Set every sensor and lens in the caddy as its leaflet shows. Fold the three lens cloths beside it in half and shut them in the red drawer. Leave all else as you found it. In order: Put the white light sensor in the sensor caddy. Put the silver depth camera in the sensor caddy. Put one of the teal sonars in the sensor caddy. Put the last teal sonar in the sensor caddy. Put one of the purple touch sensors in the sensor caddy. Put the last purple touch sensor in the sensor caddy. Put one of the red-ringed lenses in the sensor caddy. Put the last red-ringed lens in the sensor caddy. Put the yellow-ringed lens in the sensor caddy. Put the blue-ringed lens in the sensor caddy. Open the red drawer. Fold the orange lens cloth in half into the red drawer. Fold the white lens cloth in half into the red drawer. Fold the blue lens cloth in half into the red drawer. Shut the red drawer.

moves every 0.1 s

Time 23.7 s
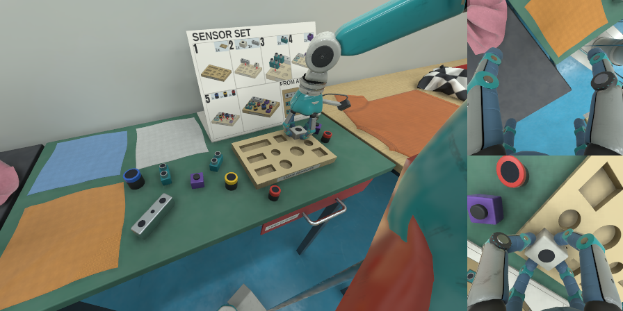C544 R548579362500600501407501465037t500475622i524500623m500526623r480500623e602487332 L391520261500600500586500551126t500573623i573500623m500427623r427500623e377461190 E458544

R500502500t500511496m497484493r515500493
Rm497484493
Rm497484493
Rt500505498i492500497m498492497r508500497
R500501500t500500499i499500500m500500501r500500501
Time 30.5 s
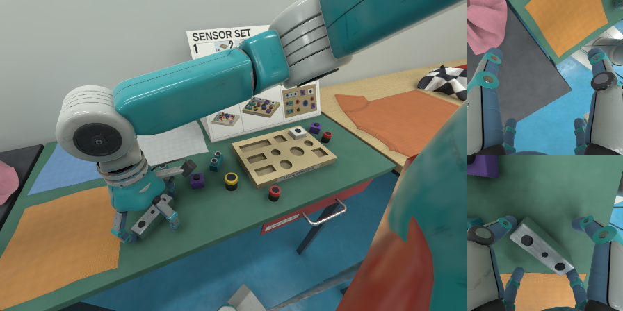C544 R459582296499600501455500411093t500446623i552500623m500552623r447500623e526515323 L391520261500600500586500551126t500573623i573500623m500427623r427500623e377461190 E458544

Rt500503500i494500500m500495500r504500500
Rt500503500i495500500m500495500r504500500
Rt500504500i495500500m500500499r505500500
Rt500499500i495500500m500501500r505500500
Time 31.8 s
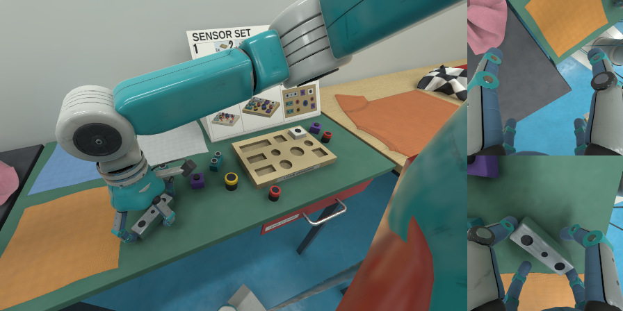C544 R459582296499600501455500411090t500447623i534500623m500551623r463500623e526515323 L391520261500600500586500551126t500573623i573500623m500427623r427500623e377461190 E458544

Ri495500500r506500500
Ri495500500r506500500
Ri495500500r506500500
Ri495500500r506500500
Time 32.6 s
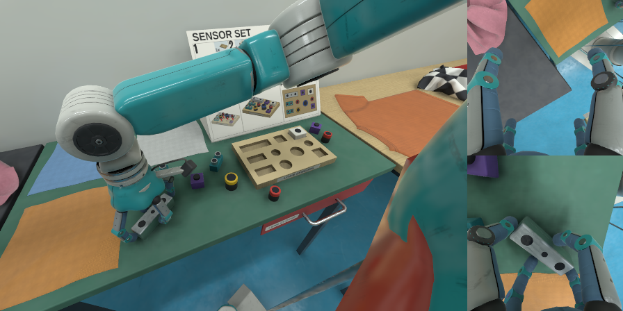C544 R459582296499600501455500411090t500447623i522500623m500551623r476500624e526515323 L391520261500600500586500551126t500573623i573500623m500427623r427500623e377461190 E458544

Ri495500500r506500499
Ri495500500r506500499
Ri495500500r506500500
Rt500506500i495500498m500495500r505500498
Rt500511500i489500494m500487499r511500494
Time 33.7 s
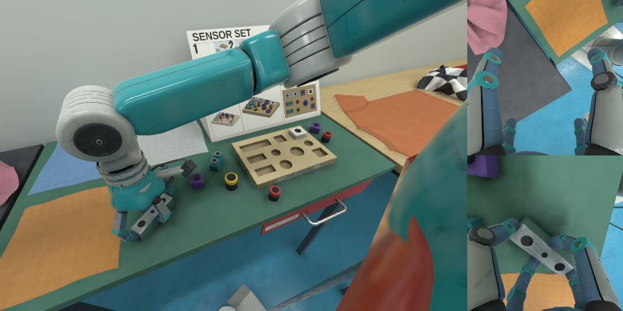C544 R459582296499600501455501411085t500450623i517500623m500548623r483500623e526515323 L391520261500600500586500551126t500573623i573500623m500427623r427500623e377461190 E458544

R500485500
R501473500
R503465502500501500500
R511467510500504500500
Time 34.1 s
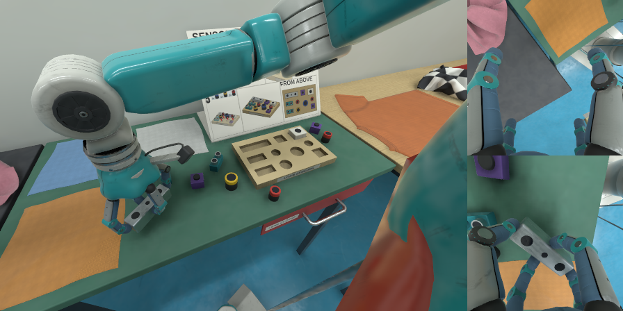C544 R459572296499600501454500411085t500450623i517500623m500548623r483500623e526511326 L391520261500600500586500551126t500573623i573500623m500427623r427500623e377461190 E458544

R521474518500507500500
R528486524500510500500
R531495528500511499500
R532498529500512499500
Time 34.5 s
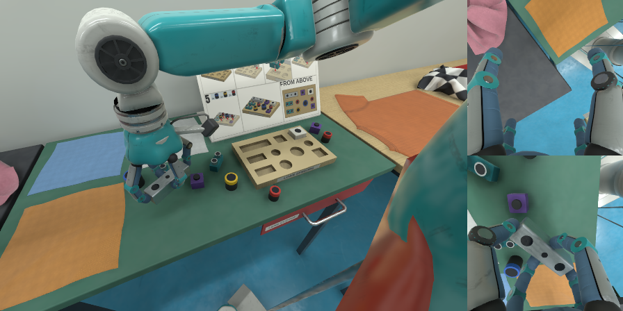C544 R468565304499600501444500417085t500450623i517500623m500548623r483500623e538508333 L391520261500600500586500551126t500573623i573500623m500427623r427500623e377461190 E458544

R532499528500512500500
R532499529500511500500
R532499529500511500500i485501492r515501493
R532498528500511500500
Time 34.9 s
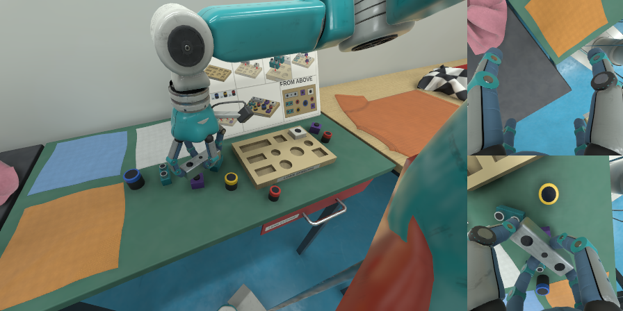C544 R484565319499600501429500429085t500450623i517500623m500548623r483500623e554506338 L391520261500600500586500551126t500573623i573500623m500427623r427500623e377461190 E458544

R532499529500512500500
R532498529500512500500
R532498528500511500500
R532499528500511500500
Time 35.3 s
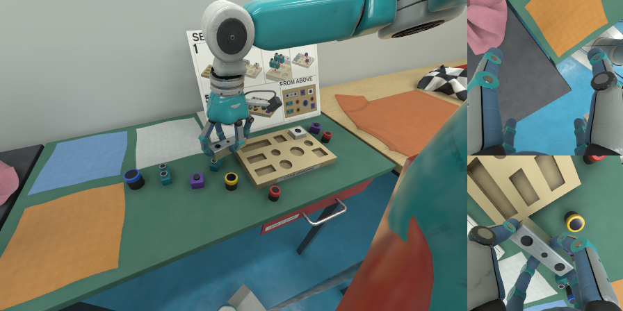C544 R498565332499600501418500443085t500450623i517500623m500548623r483500623e570501339 L391520261500600500586500551126t500573623i573500623m500427623r427500623e377461190 E458544

R531499529500511500500
R532499530500512500500
R530502528500511500500
R523513520500508500500
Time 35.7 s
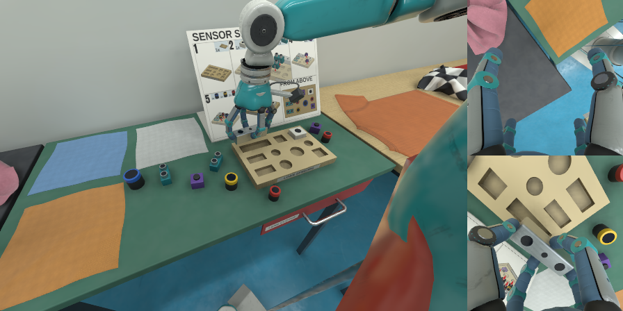C544 R511566345499600501409500458085t500450623i517500623m500548623r483500623e582496339 L391520261500600500586500551126t500573623i573500623m500427623r427500623e377461190 E458544

R515523513500505500500
R507522506
R502515501
R501507499i485501493r514501493
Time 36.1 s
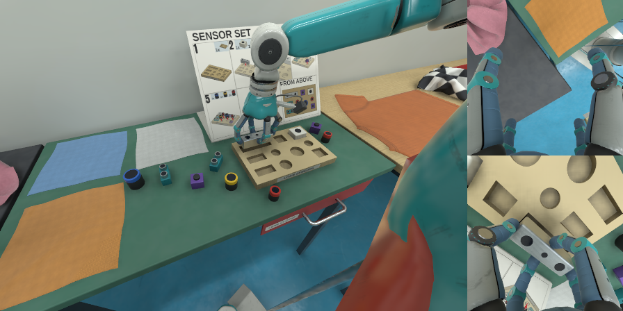C544 R515575348499600501408500462085t500450623i517500623m500548623r483500623e584499337 L391520261500600500586500551126t500573623i573500623m500427623r427500623e377461190 E458544

hold
hold
hold
R500499500500501500500
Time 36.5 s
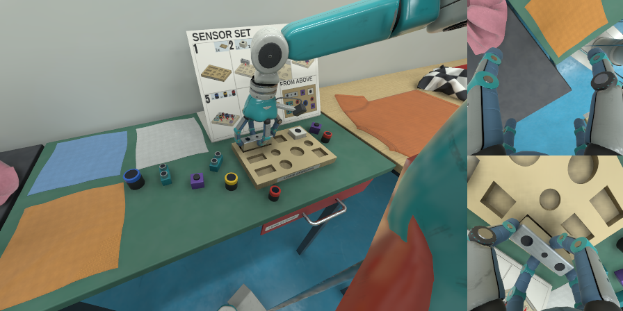C544 R515575348499600501408500462085t500450623i517500623m500548623r483500623e584499337 L391520261500600500586500551126t500573623i573500623m500427623r427500623e377461190 E458544

R500500500
R500501499i486501493r514501494
R500502499
R501503500i486501493r514501494
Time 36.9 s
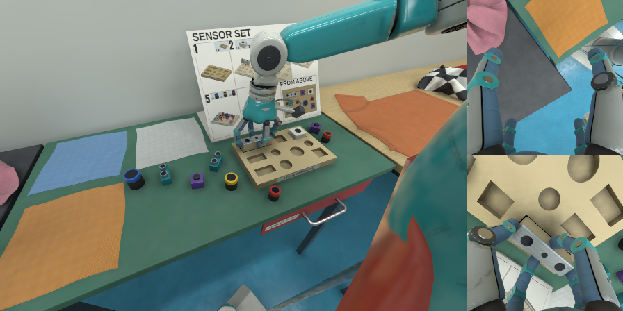C544 R515577348499600501407500463085t500450623i517500623m500548623r483500623e583500336 L391520261500600500586500551126t500573623i573500623m500427623r427500623e377461190 E458544

R501503500i486501493r514501493
R501504499i486501493r514501493
R501505499i487501494r515501493
R501506499i487501494r515501493
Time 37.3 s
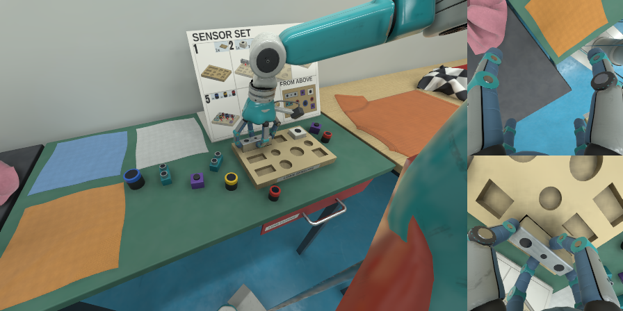C544 R515578349500600501407500463085t500450623i517500622m500548623r482500623e583500336 L391520261500600500586500551126t500573623i573500623m500427623r427500623e377461190 E458544

Ri488501495m499482498r515501493
Ri487501494m499482498r515501493
R500498499i487502494m499482498r514502493
Ri487502494m499482498r514502493
Ri487502494m499482498r514502493
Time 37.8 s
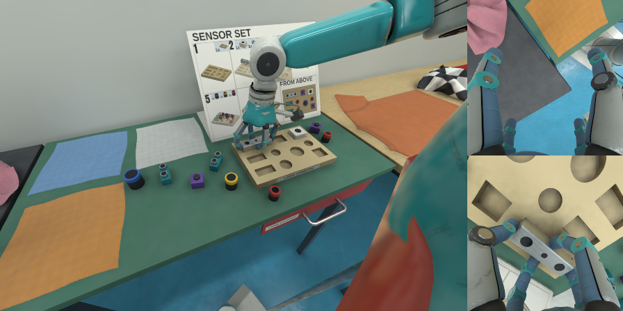C544 R515579348500600501407500463085t500450623i517500623m500548623r483500623e583501336 L391520261500600500586500551126t500573623i573500623m500427623r427500623e377461190 E458544

Rt500492500i503500500m500506500r497500500
Rt500489499m500507500
Rt500489499
Rt500492499i503500500m500506500r497500500
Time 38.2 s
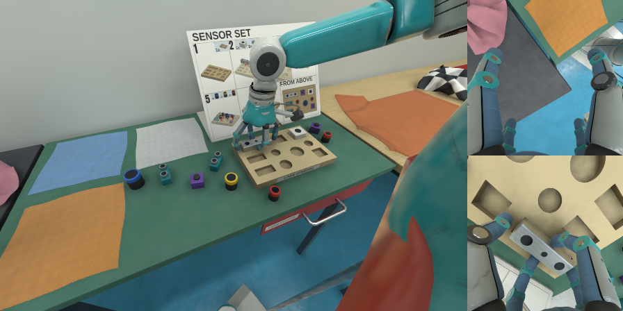C544 R515579348500600501407500463102t500439622i520500623m500554623r480500623e583501336 L391520261500600500586500551126t500573623i573500623m500427623r427500623e377461190 E458544

Rt500499501m500503500r497500500
Rt500503501i504500500m500501500r496500500
Rt500505501i504500500
hold
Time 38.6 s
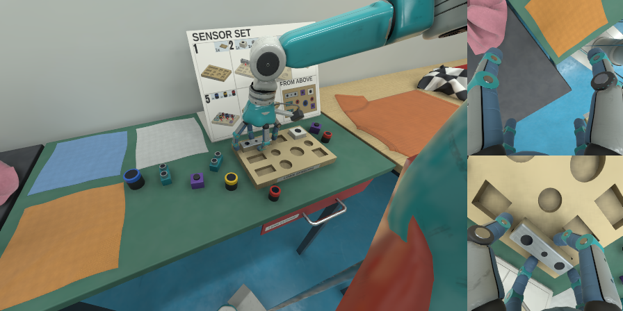C544 R515579348499600501407500463101t500442623i524500623m500556623r476500623e583501336 L391520261500600500586500551126t500573623i573500623m500427623r427500623e377461190 E458544

hold
hold
R501493499
R501485499
R499474499500498500500
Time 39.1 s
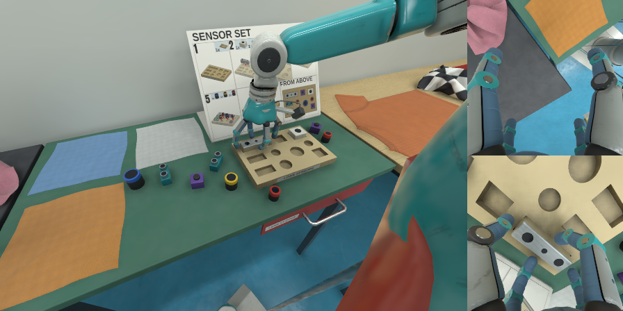C544 R515576348499600501407500463100t500443623i525500623m500556623r476500623e584500336 L391520261500600500586500551126t500573623i573500623m500427623r427500623e377461190 E458544

R496467498500496500500
R488475494500491500500
R482487491500486500500
R479495490500483500500
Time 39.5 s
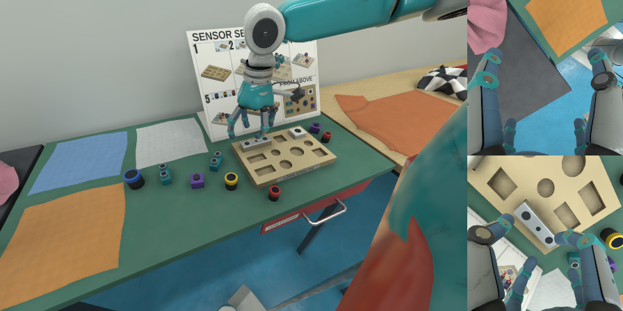C544 R510566346499600501413500451100t500443623i525500623m500556623r476500623e581496339 L391520261500600500586500551126t500573623i573500623m500427623r427500623e377461190 E458544

R478498490500482500500
R478499490500483500500
R479499490500483500500
R479499490501483500500
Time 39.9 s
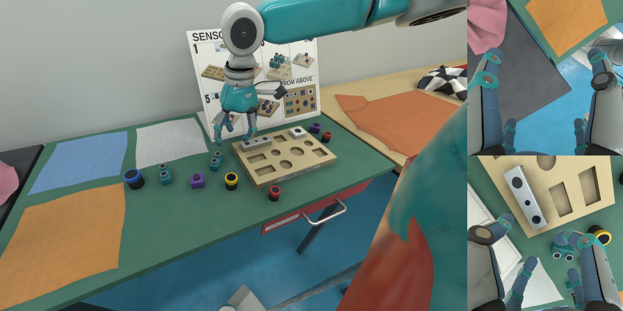C544 R502566343499600501426500432100t500443623i525500623m500556623r476500623e572498340 L391520261500600500586500551126t500573623i573500623m500427623r427500623e377461190 E458544

R478499490501483500500
R479499490500483500500
R479498490500483500500
R479498489500483500500
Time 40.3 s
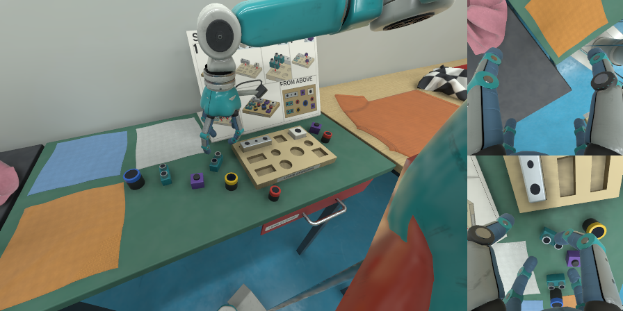C544 R492566338499600501447500416100t500443623i525500623m500556623r476500623e563500341 L391520261500600500586500551126t500573623i573500623m500427623r427500623e377461190 E458544

R478499490500483500500
R479499490500483500500
R479498490500483501500
R479499490500483501500
